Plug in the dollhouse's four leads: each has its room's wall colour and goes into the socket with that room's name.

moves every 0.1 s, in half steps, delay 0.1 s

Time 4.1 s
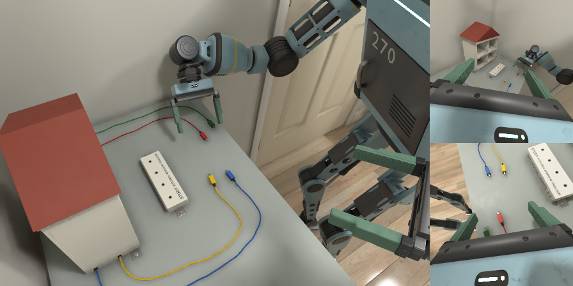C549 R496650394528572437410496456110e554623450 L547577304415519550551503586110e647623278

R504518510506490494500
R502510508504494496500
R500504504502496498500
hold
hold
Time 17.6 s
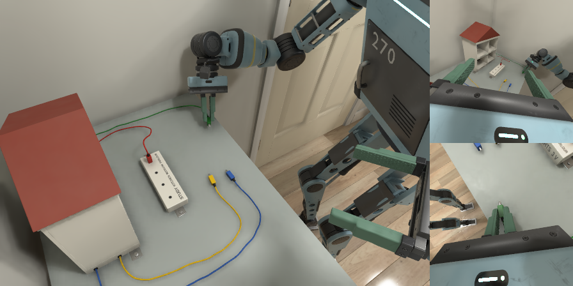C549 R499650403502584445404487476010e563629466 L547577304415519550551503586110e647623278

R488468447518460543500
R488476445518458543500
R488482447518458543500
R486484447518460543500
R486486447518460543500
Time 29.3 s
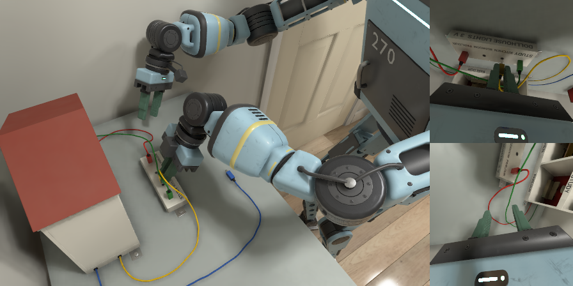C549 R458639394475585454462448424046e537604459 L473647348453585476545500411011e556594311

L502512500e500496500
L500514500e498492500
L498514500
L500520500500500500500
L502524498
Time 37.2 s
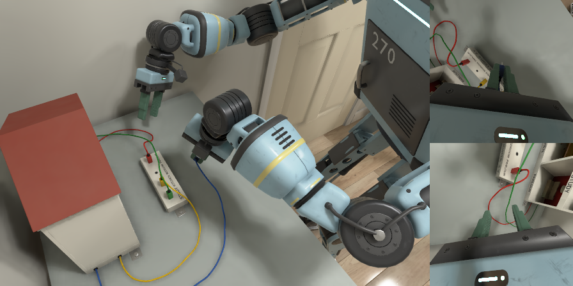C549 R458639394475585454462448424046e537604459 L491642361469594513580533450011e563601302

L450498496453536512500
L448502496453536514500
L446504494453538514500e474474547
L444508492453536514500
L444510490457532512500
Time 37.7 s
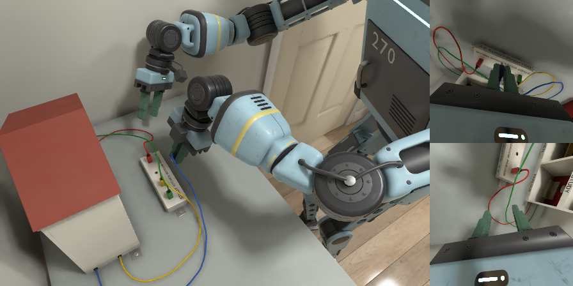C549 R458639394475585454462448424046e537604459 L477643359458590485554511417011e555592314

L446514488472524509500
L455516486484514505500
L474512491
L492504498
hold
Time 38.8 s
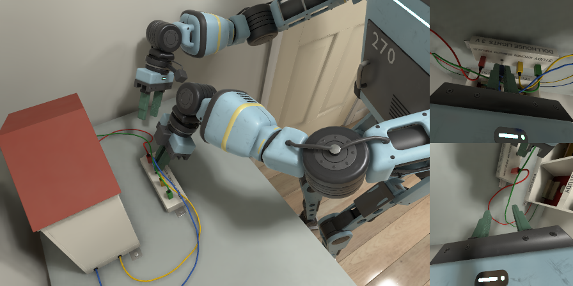C549 R458639394475585454462448424046e537604459 L468648357452585477544500410011e553591322

L500512500
L500514500
L500518500
L502526500
L504528500
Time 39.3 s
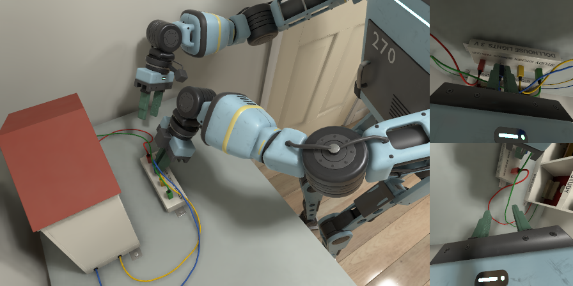C549 R458639395475585454462447424046e537604459 L468651357451584477544500410011e554592323

L504524500
L504518500
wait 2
L502508500
L502500500
L502498500
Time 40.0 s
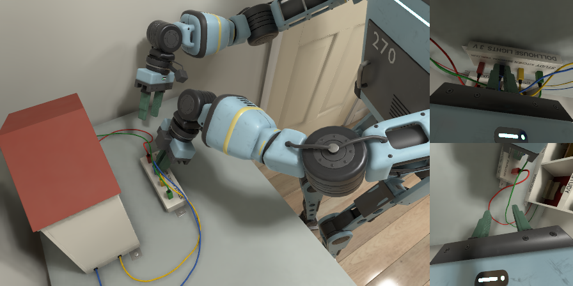C549 R458639394475585454462448424046e537604459 L468652357451584476544500410011e553592323

hold
hold
hold
L502500500500500498510
L502502500500500500509
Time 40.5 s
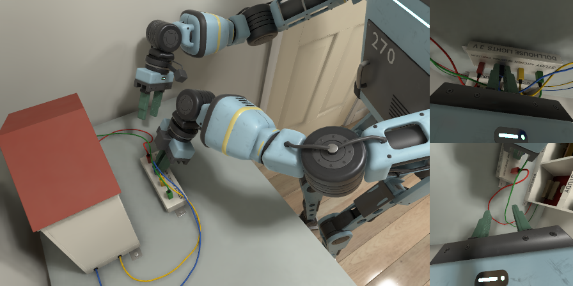C549 R457639394475585454462447424046e537604459 L468652357452585477544500410011e553592323

L502502500500500500500
hold
hold
hold
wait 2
L514488507
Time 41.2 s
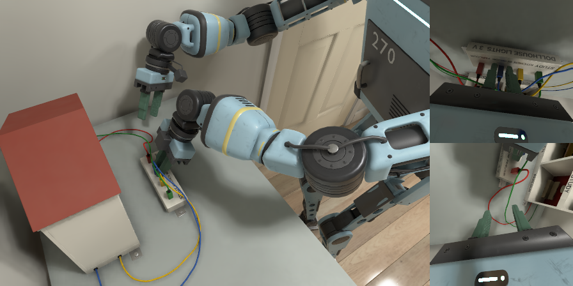C549 R458639394475585454462448424046e537604459 L468652357452585477544500410020e554592323

L532474511500500500515
L547458514
L558446512500500500524
L560436506e506492456
L556436500e506492460
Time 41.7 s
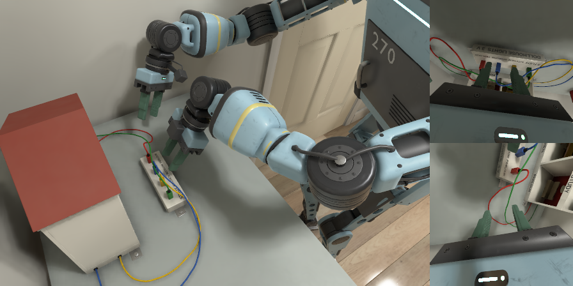C549 R458639394475585454462447424046e537604459 L478642360452584477543501410046e554590313

L546446496
L532460495
L516476497
hold
hold
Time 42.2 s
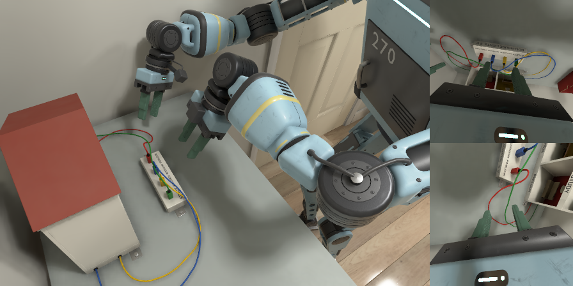C549 R458639394475585454462447424046e537604459 L487631360452585477544501410046e555588307

hold
hold
hold
hold
hold
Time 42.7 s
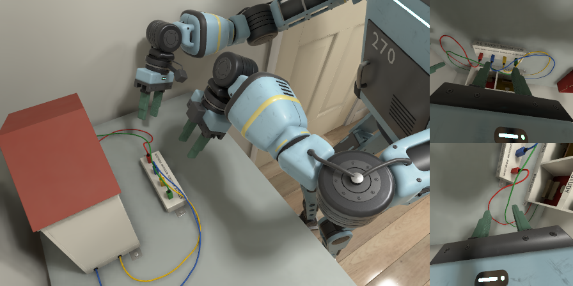C549 R458639394475585454462448424046e537604459 L487631360452585477544500410046e555588308

hold
hold
hold
hold
hold
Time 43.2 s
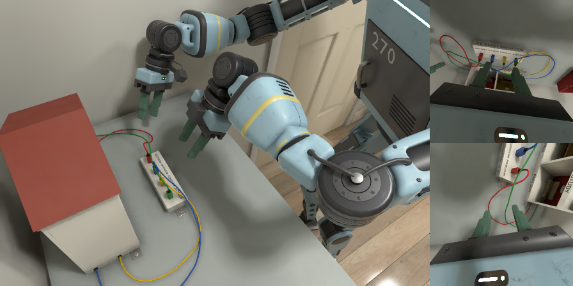C549 R458639394475585454462448424046e537604459 L487631360452585477544500410046e555588308

done
